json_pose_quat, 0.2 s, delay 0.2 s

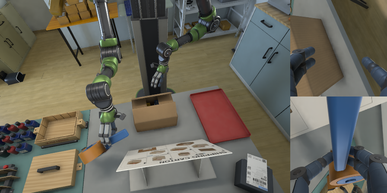R 713 -117 988, 77 4 -64, 64 -13 76, 15, tips 0 -16 144, 12 17 146, -12 16 147. L 264 62 862, 64 -30 -71, -64 30 -71, 87, tips 0 53 145, 12 -52 147, -12 -52 147. Base. Camera 925 136 1611, -59 -15 -79, -11 99 -11
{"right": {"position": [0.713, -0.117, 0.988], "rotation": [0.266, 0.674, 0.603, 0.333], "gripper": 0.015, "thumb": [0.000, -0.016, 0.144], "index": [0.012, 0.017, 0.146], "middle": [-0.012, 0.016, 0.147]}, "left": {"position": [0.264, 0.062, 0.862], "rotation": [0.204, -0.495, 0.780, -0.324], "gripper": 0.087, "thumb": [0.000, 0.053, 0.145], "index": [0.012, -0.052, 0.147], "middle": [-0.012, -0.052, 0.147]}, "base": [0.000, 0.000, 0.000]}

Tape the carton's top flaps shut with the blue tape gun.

{"right": {"position": [0.690, -0.122, 0.999], "rotation": [0.246, 0.718, 0.545, 0.357], "gripper": 0.000, "thumb": [0.000, 0.012, 0.130], "index": [0.012, -0.011, 0.132], "middle": [-0.012, -0.012, 0.132]}, "left": {"position": [0.272, 0.062, 0.885], "rotation": [0.161, -0.542, 0.747, -0.350], "index": [0.012, -0.051, 0.147], "middle": [-0.012, -0.053, 0.147]}}
